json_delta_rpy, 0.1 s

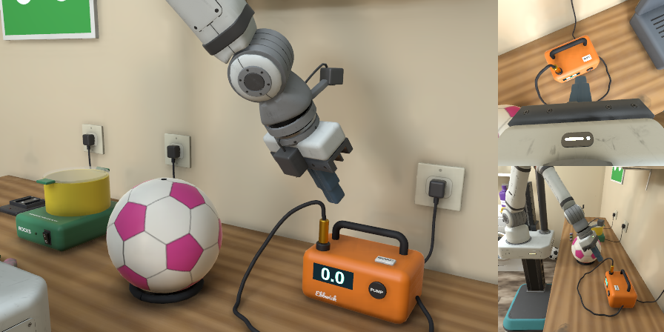R 413 494 214, 25 54 -81, 93 -36 5, 0. Camera 646 -128 399, -51 83 -22, 85 52 1

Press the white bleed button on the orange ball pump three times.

{"arm": {"position": {"x": 12.6, "y": 10.3, "z": -13.7}, "rotation": {"roll": -2.1, "pitch": 1.3, "yaw": 2.5}}}
